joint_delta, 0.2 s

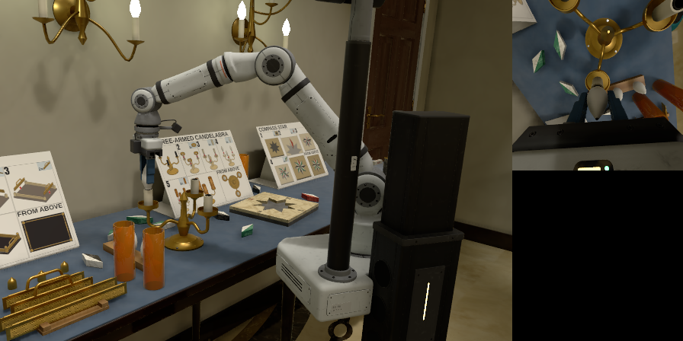R joints -59 35 78 0 67 -45, 375 532 993, 1 1 -100, -97 -26 -1, 34. Torso joints 449. Base. Camera -933 681 1333, 91 -34 -23, -34 -94 4

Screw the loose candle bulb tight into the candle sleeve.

R501496508505495756498 B500500500
